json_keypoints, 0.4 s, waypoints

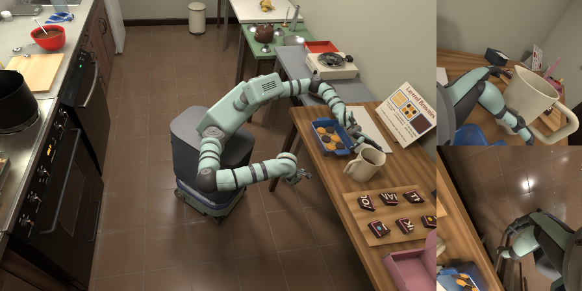R 571 -153 949, 29 89 -35, -11 -33 -94, 32, tips 13 17 104, 18 61 105, 3 62 106. L 762 134 954, 32 -90 -29, -94 -34 -1, 81, tips 13 30 90, 17 -109 90, 3 -110 91. Base. Camera 636 -908 1858, -36 55 -75, 81 59 4
{"right": {"points": [536.8, -259.9, 990.7, 574.3, -144.3, 973.3, 568.5, -161.2, 924.9], "thumb": [12.8, 17.3, 104.1], "index": [17.7, 61.1, 104.9], "middle": [3.5, 61.8, 105.6]}, "left": {"points": [722.8, 242.5, 988.5, 714.2, 117.4, 953.8, 809.0, 151.2, 954.4], "thumb": [12.8, 30.2, 89.9], "index": [17.4, -109.0, 90.3], "middle": [3.1, -109.8, 91.3]}, "base": [0.0, 0.0, 0.000]}

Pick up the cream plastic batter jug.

{"right": {"points": [536.8, -260.0, 990.7, 574.3, -144.4, 973.5, 568.5, -161.4, 924.8], "thumb": [12.2, 17.0, 104.1], "index": [17.7, 61.8, 104.8], "middle": [3.5, 62.5, 105.1]}, "left": {"points": [736.5, 204.4, 975.7, 728.1, 79.2, 941.1, 822.8, 113.1, 941.8], "thumb": [12.7, 30.1, 89.7], "index": [17.4, -109.5, 90.3], "middle": [3.2, -109.9, 91.2]}}
